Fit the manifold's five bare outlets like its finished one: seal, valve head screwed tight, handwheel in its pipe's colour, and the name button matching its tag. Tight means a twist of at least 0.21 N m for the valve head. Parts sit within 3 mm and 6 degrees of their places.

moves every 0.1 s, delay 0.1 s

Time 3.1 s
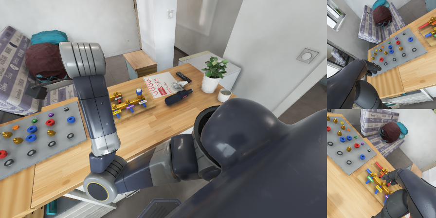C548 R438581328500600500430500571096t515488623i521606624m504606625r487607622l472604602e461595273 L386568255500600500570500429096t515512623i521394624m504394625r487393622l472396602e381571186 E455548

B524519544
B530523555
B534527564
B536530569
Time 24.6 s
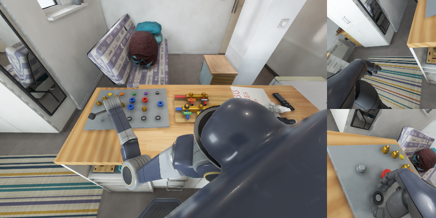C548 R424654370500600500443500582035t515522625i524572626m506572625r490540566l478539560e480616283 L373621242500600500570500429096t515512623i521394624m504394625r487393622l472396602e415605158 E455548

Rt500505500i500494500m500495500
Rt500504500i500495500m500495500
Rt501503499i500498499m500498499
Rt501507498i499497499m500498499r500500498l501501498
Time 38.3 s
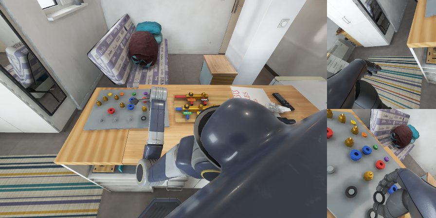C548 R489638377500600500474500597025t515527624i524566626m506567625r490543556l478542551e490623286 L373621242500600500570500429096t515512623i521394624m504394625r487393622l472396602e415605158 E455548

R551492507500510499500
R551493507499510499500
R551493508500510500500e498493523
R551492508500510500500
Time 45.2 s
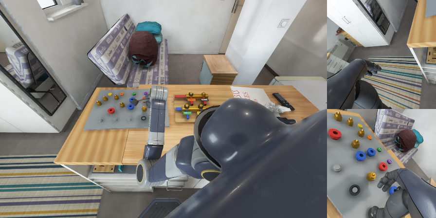C548 R477638373500600500461500592042t515518624i524576625m506575625r490540566l478539559e489623283 L373621242500600500570500429096t515512623i521394624m504394625r487393622l472396602e415605158 E455548

R475509495500497500500
R484509497
R492508498
R498504499
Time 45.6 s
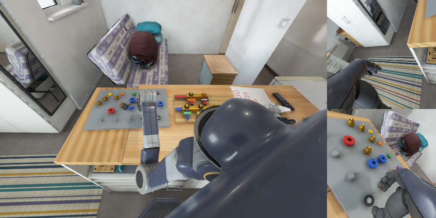C548 R469642371501600500459500591042t515518624i524576625m506575625r490540566l478539559e490623280 L373621242500600500570500429096t515512623i521394624m504394625r487393622l472396602e415605158 E455548

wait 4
R502499500
hold
R502499500
hold
hold
R502508501
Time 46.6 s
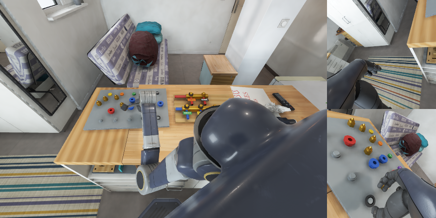C548 R469642371501600500459500591042t515518624i524576625m506575625r490540566l478539559e490624280 L373621242500600500570500429096t515512623i521394624m504394625r487393622l472396602e415605158 E455548

R502515501
R502518500500500501500
R502518500
R502517500
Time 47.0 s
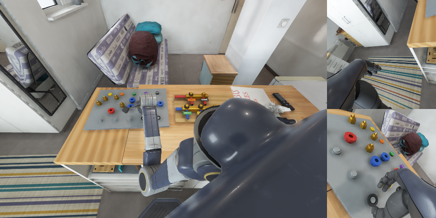C548 R469648372500600500459500591042t515518624i524576625m506575625r490540566l478539559e494626278 L373621242500600500570500429096t515512623i521394624m504394625r487393622l472396602e415605158 E455548

R502514500t500504500i500496500m500496500
R501510500t500505500i500490500m500495500
R501506499t500505500i500493500m500495500
R501502499500499500500t500504500i500495500m500495500
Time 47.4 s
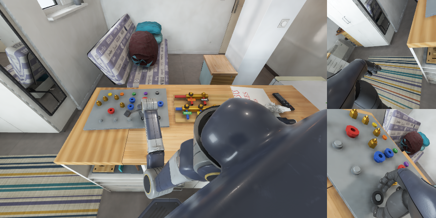C548 R469654372500600500459500591033t515522624i524569625m506571625r490540566l478539559e497627277 L373621242500600500570500429096t515512623i521394624m504394625r487393622l472396602e415605158 E455548

Rt500504500i500497500m500495500
R501500500m500496500
Rt500501500i499499500m500499500
R501500500500501500500t501505499i499498499m500498499r500500499l501500499
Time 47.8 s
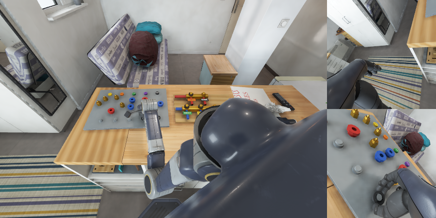C548 R469654372500600500458500591028t515524624i524566626m506567626r490540566l478539559e497627277 L373621242500600500570500429096t515512623i521394624m504394625r487393622l472396602e415605158 E455548

Rt501510498i499496499m500496498r500500497l501500497
Rt501511498i499495499m500495498
Rt501512497i499494499m500494498r500500497l501500497
R501498500r500500497l501501498
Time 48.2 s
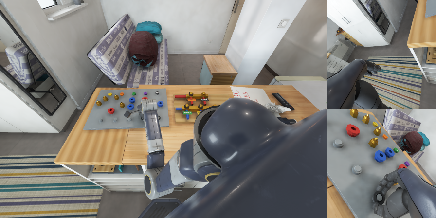C548 R469654372500600500459500591026t515526624i523566625m506567625r490540563l479539556e497627277 L373621242500600500570500429096t515512623i521394624m504394625r487393622l472396602e415605158 E455548

R502493500t500507498i500496499m500496499l501501498e494497500
R503486501r500500497l500500498e491495502
R512479505l500500498e490494508
R524476510500502500500r500501497l500500498e489494514
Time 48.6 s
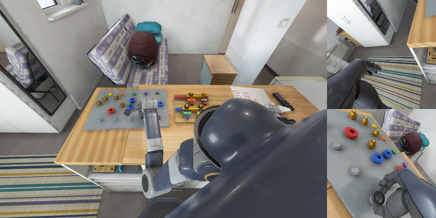C548 R471649373500600500459500591026t515525624i524565625m506567625r490540560l479540554e494626279 L373621242500600500570500429096t515512623i521394624m504394625r487393622l472396602e415605158 E455548

R536479516500505500500e490493519
R545484520500507500500e492493523
R550487522500509500500r500501498l500501499e494493526
R551490522500509500500e496492528
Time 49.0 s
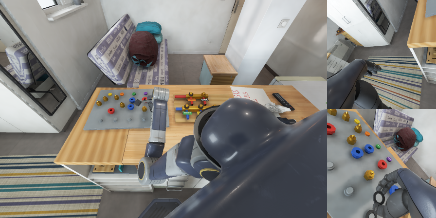C548 R489641381500600500468500595026t515525624i524565625m506567625r490541558l479540552e490623289 L373621242500600500570500429096t515512623i521394624m504394625r487393622l472396602e415605158 E455548

R550492522500509500500e498491530
R550492522500510500500t500508498r499501499l500501500e500490531
R550492522500510500500t500510498i499496499m500495498e502489533
R550492522500510500500t500511498i499495499m500494498l500501500e505488534
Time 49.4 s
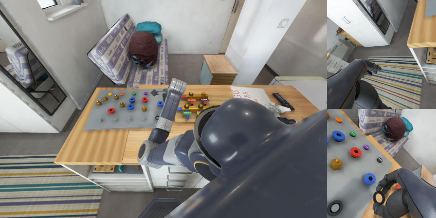C548 R511637391499600500483500598026t515526624i524565625m506567625r490542556l478541551e490618303 L373621242500600500570500429096t515512623i521394624m504394625r487393622l472396602e415605158 E455548

R551492521500510500500r500501499e508487534
R550492521501509499500e511486534
R550492522501509499500
R550492522501510500500
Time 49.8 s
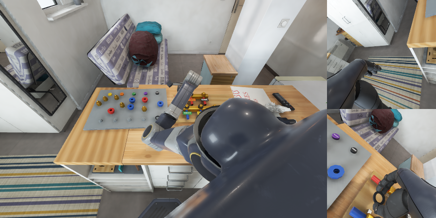C548 R533634401500600500497500600025t515526624i524565625m507567625r490543556l478542551e495612319 L373621242500600500570500429096t515512623i521394624m504394625r487393622l472396602e415605157 E455548

R550492522500510500500
R549492521500509500500
R548493521501509499500e523482527
R546495520501509499500e524482524
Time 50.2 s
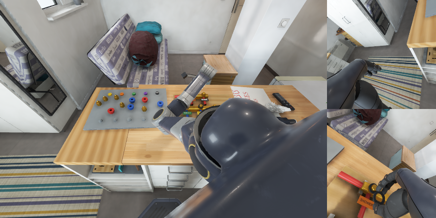C548 R555631410500600499511501599025t515526624i524565625m507567625r490543556l478542551e505604332 L373621242500600500570500429096t515512623i521394624m504394625r487393622l472396602e415605157 E455548

R540497517501506500500e524485519
R533499513501504500500
R523502510
R515504506
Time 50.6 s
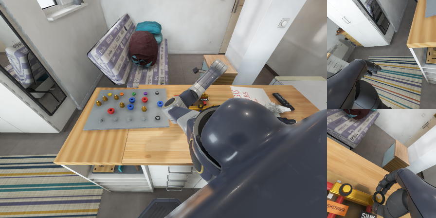C548 R570631417499600500518501598025t515526624i524565625m507567625r490543556l478542551e515598339 L373621242500600500570500429096t515512623i521394624m504394625r487393622l472396602e414605157 E455548

R507503502t500509498m499495499
R502501500t500507498i500497499m500496499
hold
hold
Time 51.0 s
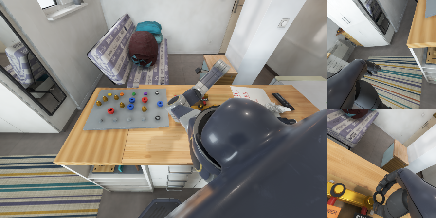C548 R572632418500600500518500598026t515525624i524565625m506567625r490543556l478542551e517598340 L373621242500600500570500429096t515512623i521394624m504394625r487393622l472396602e415605157 E455548

hold
hold
R500499498
R499499497
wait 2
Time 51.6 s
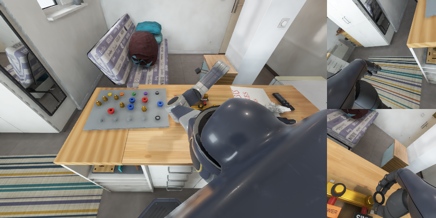C548 R571632418500600500518500598026t515525624i524565625m507567625r490543556l478542551e517598339 L373621242500600500570500429096t515512623i521394624m504394625r487393622l472396602e414605157 E455548

hold
R501506500
R502513500t500506500r500500501
R502516500i499498500m499497499r500499502l501499501
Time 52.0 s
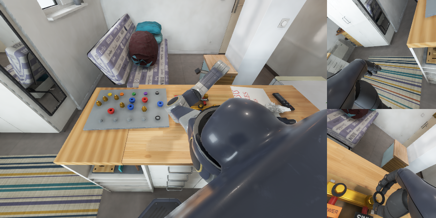C548 R572634418500600500518500598026t515525624i524565625m507567625r490543556l478542551e517600339 L373621242500600500570500429096t515512623i521394624m504394625r487393622l472396602e415605157 E455548

R501515500t500505499l501499502
R500512499r500499502
R500508499
R500506499m500498499r500500501l500500501
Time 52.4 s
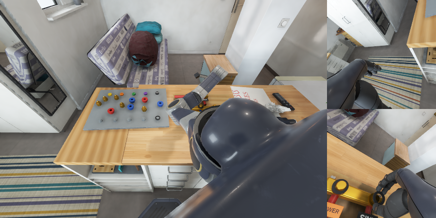C548 R572640418500600500518500598026t515525624i524566626m506567625r490542558l479541553e518602337 L373621242500600500570500429096t515512623i521394624m504394625r487393622l472396602e414605157 E455548

R500505499t500504499i500498499r500500501
R500504499l500499501
R501504499
R501504499
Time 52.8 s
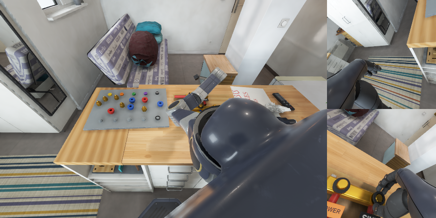C548 R572643418500600500518500598027t515525624i524565625m506567625r490542560l478540554e518602337 L373621242500600500570500429096t515512623i521394624m504394625r487393622l472396602e415605157 E455548

R500504499
hold
hold
hold
